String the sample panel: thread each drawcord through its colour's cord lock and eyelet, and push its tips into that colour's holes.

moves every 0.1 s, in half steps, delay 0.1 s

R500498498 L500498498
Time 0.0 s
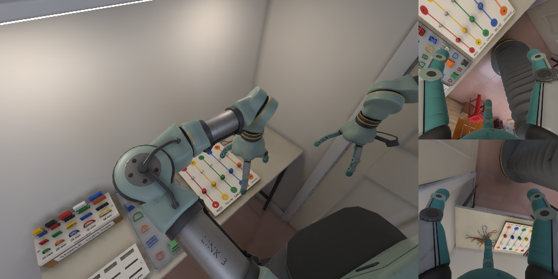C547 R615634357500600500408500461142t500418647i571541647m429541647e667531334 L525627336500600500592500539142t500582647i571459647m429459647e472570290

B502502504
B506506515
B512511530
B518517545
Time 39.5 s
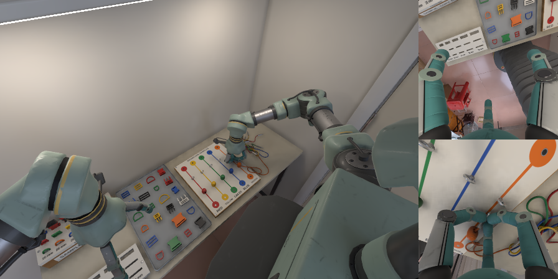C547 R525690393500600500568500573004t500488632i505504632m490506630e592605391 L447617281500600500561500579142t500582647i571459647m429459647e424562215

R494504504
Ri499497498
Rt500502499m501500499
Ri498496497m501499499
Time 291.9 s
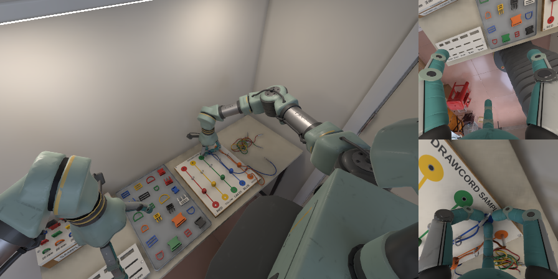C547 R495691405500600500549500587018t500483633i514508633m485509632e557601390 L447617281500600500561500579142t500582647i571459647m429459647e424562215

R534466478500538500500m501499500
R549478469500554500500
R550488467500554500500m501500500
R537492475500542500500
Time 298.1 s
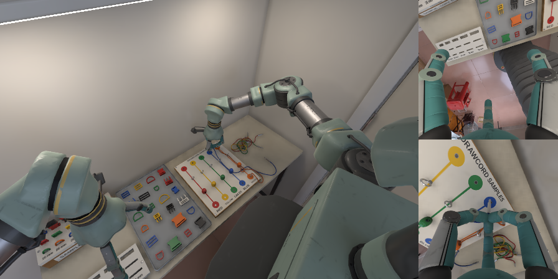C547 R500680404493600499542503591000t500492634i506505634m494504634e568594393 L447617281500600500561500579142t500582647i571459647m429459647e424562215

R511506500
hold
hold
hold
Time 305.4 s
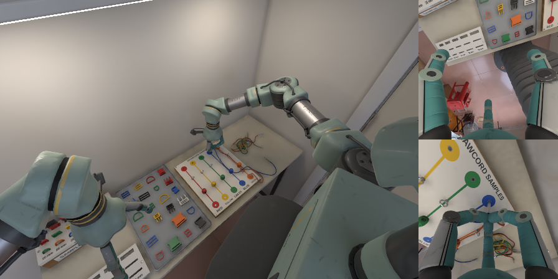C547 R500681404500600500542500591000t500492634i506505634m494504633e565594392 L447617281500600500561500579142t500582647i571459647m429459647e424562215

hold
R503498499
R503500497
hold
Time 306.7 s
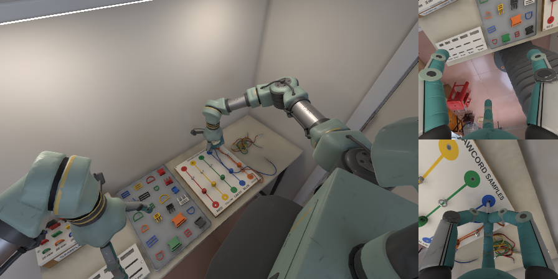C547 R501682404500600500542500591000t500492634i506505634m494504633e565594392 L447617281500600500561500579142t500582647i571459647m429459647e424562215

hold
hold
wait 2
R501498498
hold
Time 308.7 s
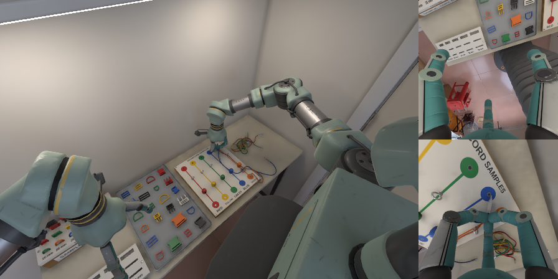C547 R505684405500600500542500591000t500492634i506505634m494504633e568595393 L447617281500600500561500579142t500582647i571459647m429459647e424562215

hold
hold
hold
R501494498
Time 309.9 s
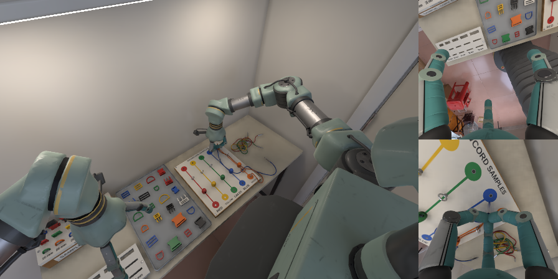C547 R504682404500600500542500591000t500492634i506505634m494504633e568594393 L447617281500600500561500579142t500582647i571459647m429459647e424562215

hold
hold
hold
hold
R498494499
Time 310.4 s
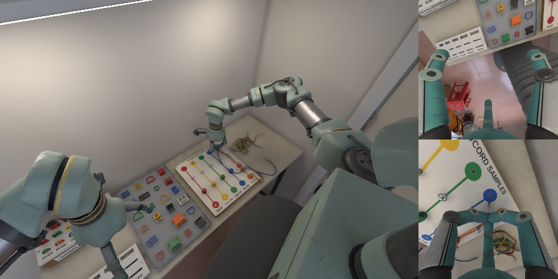C547 R504682404500600500542500591000t500492634i506505634m494504633e568594393 L447617281500600500561500579142t500582647i571459647m429459647e424562215

R494492499
R489492500
R487496501
R491498500
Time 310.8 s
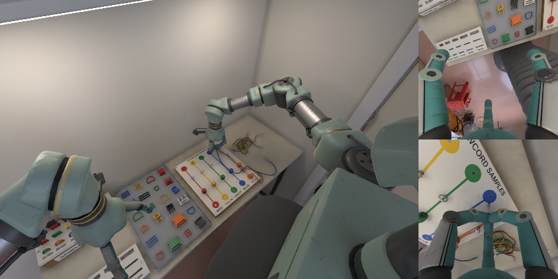C547 R503681404500600500542500591000t500492634i506505634m494504633e567593392 L447617281500600500561500579142t500582647i571459647m429459647e424562215

R496500498
R503500499
R507502499
R511502500
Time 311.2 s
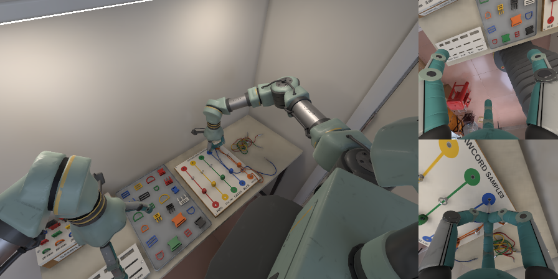C547 R501681404500600500542500591000t500492634i506505634m494504633e566594392 L447617281500600500561500579142t500582647i571459647m429459647e424562215

R513502499
R513502501
R513502501
R511502500
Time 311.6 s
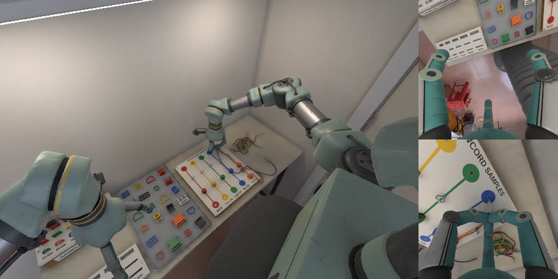C547 R503682405500600500542500591000t500492634i506505634m494504633e567594392 L447617281500600500561500579142t500582647i571459647m429459647e424562215

R509502500
R507502499
hold
hold
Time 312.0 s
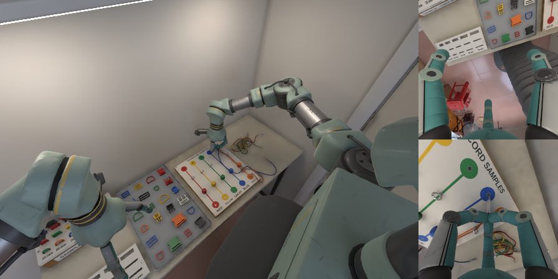C547 R505683405500600500542500591000t500492634i506505634m494504633e568595393 L447617281500600500561500579142t500582647i571459647m429459647e424562215

hold
hold
hold
hold
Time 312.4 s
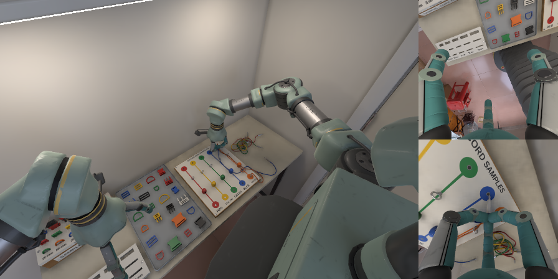C547 R505683405500600500542500591000t500492634i506505634m494504633e569595393 L447617281500600500561500579142t500582647i571459647m429459647e424562215

R502496501500486500500
R500496504500472500500
R500496509500460500500
R499498508500460500500
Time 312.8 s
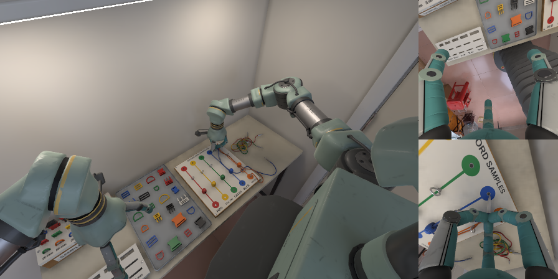C547 R505683406500600500532500595000t500492634i506505634m494504633e568594393 L447617281500600500561500579142t500582647i571459647m429459647e424562215

R498498505501472498500
hold
R497498497
hold
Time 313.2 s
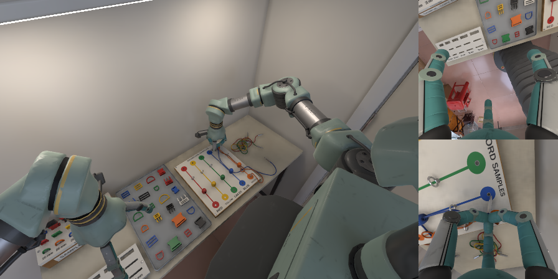C547 R504684407500600500517500599000t500492634i506505634m494504633e567594392 L447617281500600500561500579142t500582647i571459647m429459647e424562215

R498498495
R497498497
R497500497
hold
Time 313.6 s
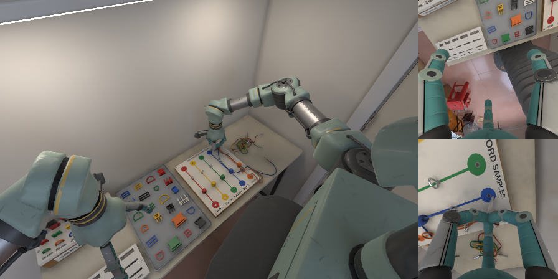C547 R504684407500600500517500599000t500492634i506505634m494504633e566594392 L447617281500600500561500579142t500582647i571459647m429459647e424562215

hold
hold
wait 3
R501490498
R499486497500502500500
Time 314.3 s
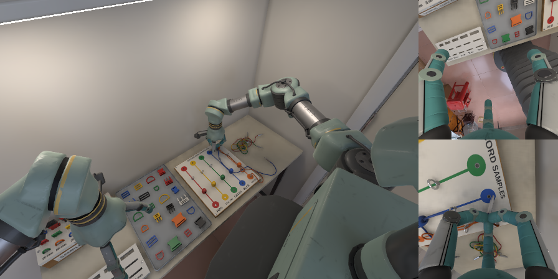C547 R504684407500600500517500599000t500492634i506505634m494504633e566595392 L447617281500600500561500579142t500582647i571459647m429459647e424562215

R495480491500518500500
R491480485500534500500
R488482484500546500500
R488490484500546500500
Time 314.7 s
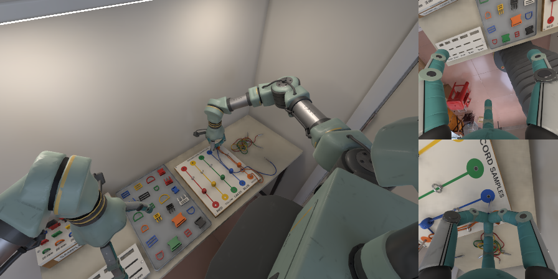C547 R503682406500600500526500596000t500492634i506505634m494504633e566593392 L447617281500600500561500579142t500582647i571459647m429459647e424562215

R492496490500534500500
R497500492
hold
hold
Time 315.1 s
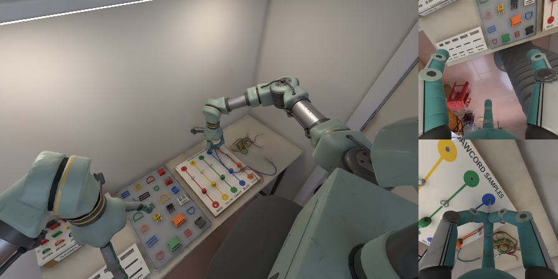C547 R501681404500600500547500588000t500492634i506505634m494504633e565594392 L447617281500600500561500579142t500582647i571459647m429459647e424562215

hold
hold
hold
hold
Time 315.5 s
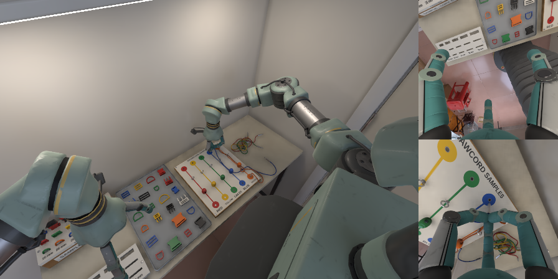C547 R501681404500600500547500588000t500492634i506505634m494504633e565594392 L447617281500600500561500579142t500582647i571459647m429459647e424562215

hold
hold
hold
R503498499
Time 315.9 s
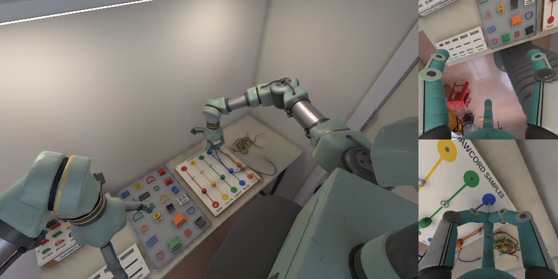C547 R501681404500600500547500588000t500492634i506505634m494504633e565594392 L447617281500600500561500579142t500582647i571459647m429459647e424562215

hold
R503500499
R501500498
R501502498
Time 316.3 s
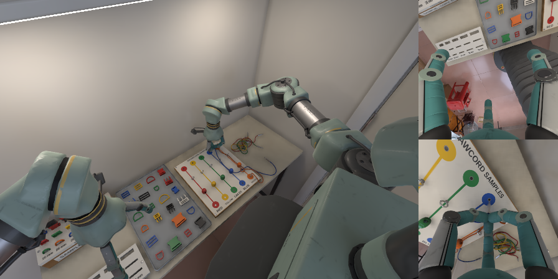C547 R501681404500600500547500588000t500492634i506505634m494504633e565594392 L447617281500600500561500579142t500582647i571459647m429459647e424562215

hold
R499502497
R499502497
hold
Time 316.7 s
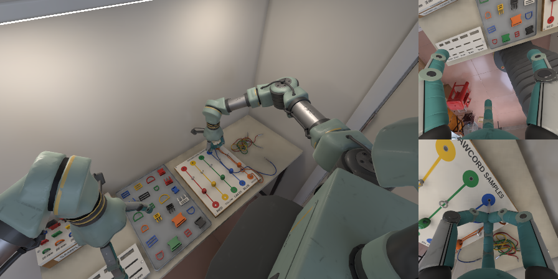C547 R501682404500600500547500588000t500492634i506505634m494504633e565594392 L447617281500600500561500579142t500582647i571459647m429459647e424562215

hold
hold
hold
R503502499
hold
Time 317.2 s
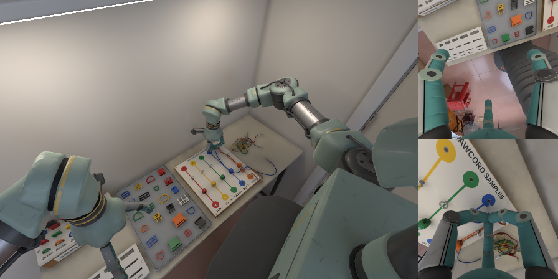C547 R501682404500600500547500588000t500492634i506505634m494504633e565594392 L447617281500600500561500579142t500582647i571459647m429459647e424562215

hold
R504504500
R507504499502500501500
R509506500501500503500
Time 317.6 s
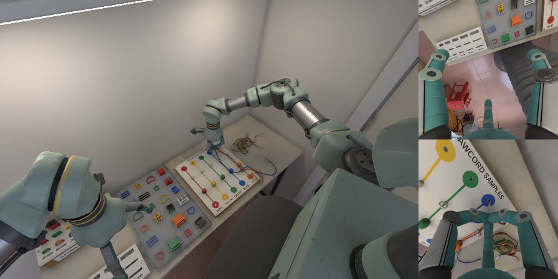C547 R501682404500600500547500588000t500492634i506505634m494504633e565594392 L447617281500600500561500579142t500582647i571459647m429459647e424562215

R512508499499500506500
R513508501500500515500
R513510499499500522500
R509508500500500520500
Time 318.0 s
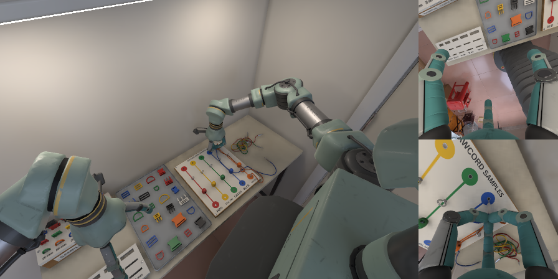C547 R503682405494600500547503588000t500492634i506505634m494504633e569595393 L447617281500600500561500579142t500582647i571459647m429459647e424562215

hold
hold
hold
hold
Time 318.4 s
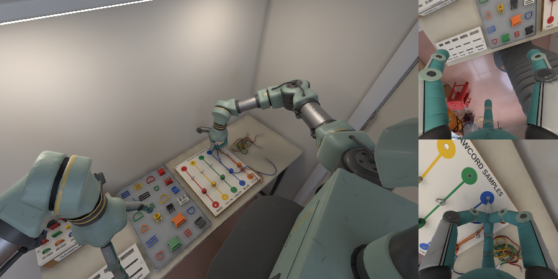C547 R503683405487599500547506588000t500492634i506505634m494504633e575596393 L447617281500600500561500579142t500582647i571459647m429459647e424562215

hold
hold
hold
R503506497499500506500
R505508498500500515500
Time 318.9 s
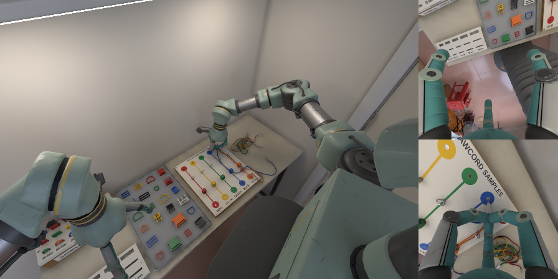C547 R503683405487599500547506588000t500492634i506505634m494504633e575596393 L447617281500600500561500579142t500582647i571459647m429459647e424562215

R508510497500500520500
R506510496500500520500
R505506498498500519500m505496497
R505500498499500517500t500505497i495496496m504497497
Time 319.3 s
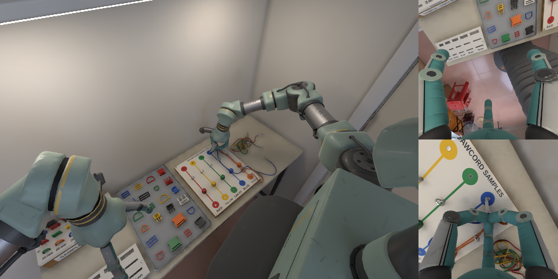C547 R504685405477597500546511588000t500492634i506505634m494504633e581598393 L447617281500600500561500579142t500582647i571459647m429459647e424562215

Rt500504497
Ri495496497
hold
hold
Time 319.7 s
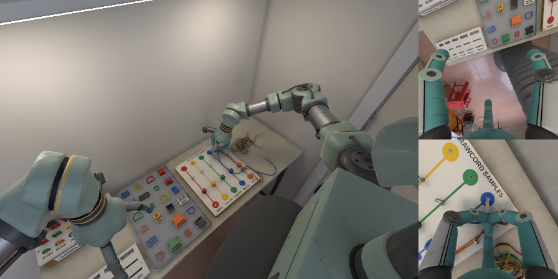C547 R504685405470595499545515588000t500492634i506505634m494504633e585600392 L447617281500600500561500579142t500582647i571459647m429459647e424562215

R501498498
hold
hold
R497492497500500496500
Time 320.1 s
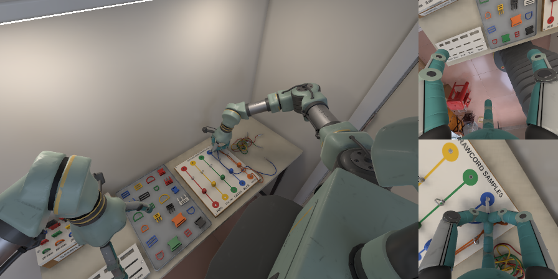C547 R504685405470595499545515588000t500492634i506504634m494504633e585600392 L447617281500600500561500579142t500582647i571459647m429459647e424562215

R493488497501500492500
R488486497501500487500
R486486496500500485500
R487486494501500483500t500505497
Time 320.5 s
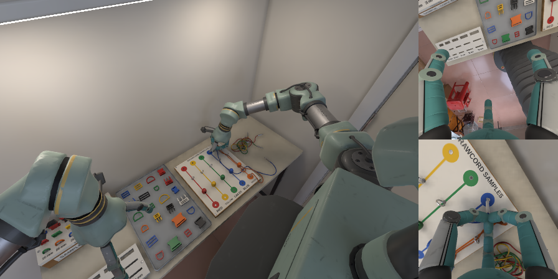C547 R503684405474597499545513588000t500492634i506504634m494504633e582599393 L447617281500600500561500579142t500582647i571459647m429459647e424562215

R487484494500500485500i495496496
R491488496501500487500
R493488497500500491500
R499492497501500494500
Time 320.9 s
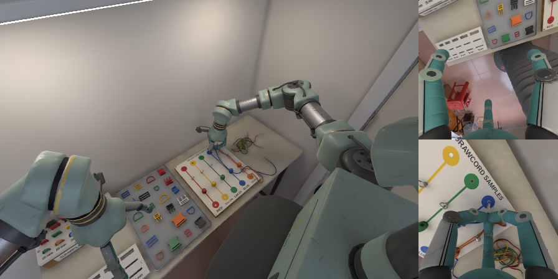C547 R501682404483599499546508588000t500492634i506504634m494504633e576597393 L447617281500600500561500579142t500582647i571459647m429459647e424562215

hold
Rm505497496
hold
Ri494496495
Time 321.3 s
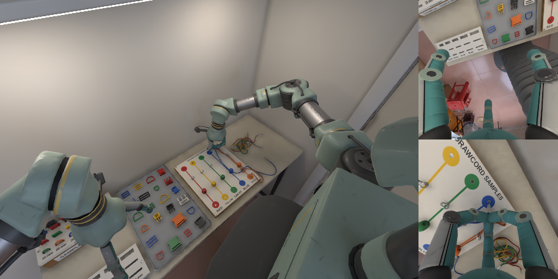C547 R501681404486599499547507588000t500492634i506504634m494504633e574596393 L447617281500600500561500579142t500582647i571459647m429459647e424562215

Rm505496496
Rt500505496
hold
hold
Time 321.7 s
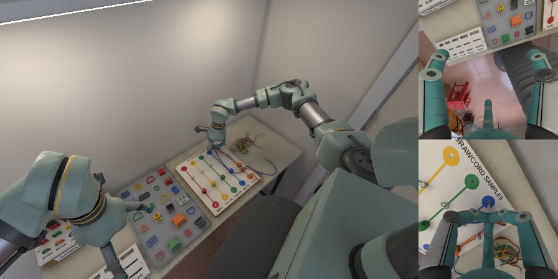C547 R501681404486599499547507588000t500492634i506505634m494504633e574596393 L447617281500600500561500579142t500582647i571459647m429459647e424562215

R499498497
R497498497t500506496
R496496498
R496496498m506496496
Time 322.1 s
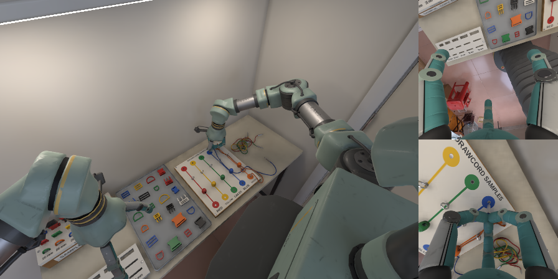C547 R501682404486599499547507588000t500492634i506505634m494504633e573596393 L447617281500600500561500579142t500582647i571459647m429459647e424562215

hold
hold
hold
hold
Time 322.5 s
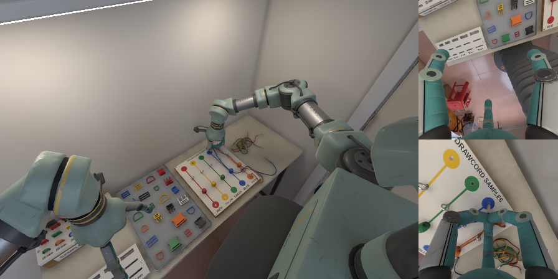C547 R500681404486599499547507588000t500492634i506505634m494504633e573596393 L447617281500600500561500579142t500582647i571459647m429459647e424562215

hold
hold
hold
hold
hold
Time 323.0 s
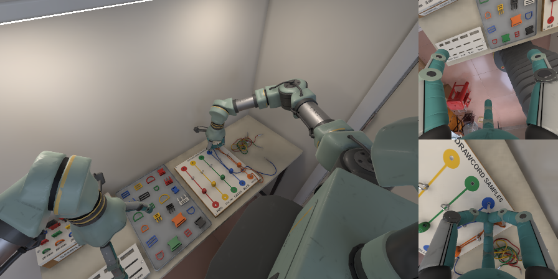C547 R500681404486599499547507588000t500492634i506505634m494504633e573596393 L447617281500600500561500579142t500582647i571459647m429459647e424562215

hold
R501498498
R501500498
hold
R502500496
R502500496
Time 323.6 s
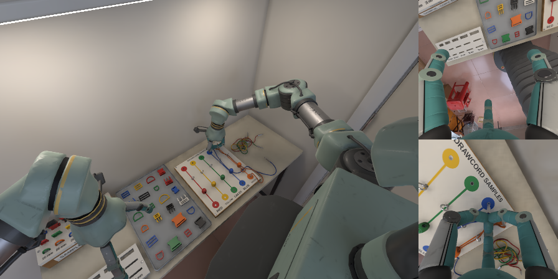C547 R500682404486599499547507588000t500492634i506505634m494504633e573596393 L447617281500600500561500579142t500582647i571459647m429459647e424562215

hold
R503500499
hold
R501500498
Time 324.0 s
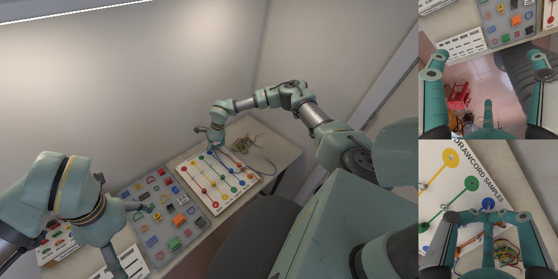C547 R500682404486599499547507588000t500492634i506505634m494504633e573596393 L447617281500600500561500579142t500582647i571459647m429459647e424562215

Ri494495495
hold
hold
R497500497500500496500
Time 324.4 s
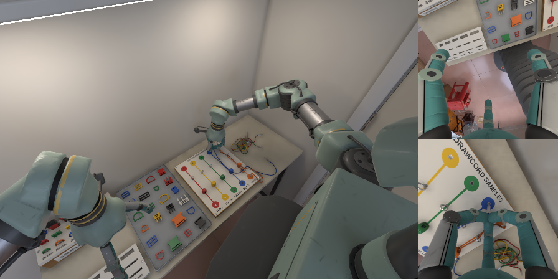C547 R500682404486599499547507588000t500492634i506505634m494504633e573597393 L447617281500600500561500579142t500582647i571459647m429459647e424562215

R495500498500500489500
R490500498502498486500
R489500500502500486500
R489502500502500486500
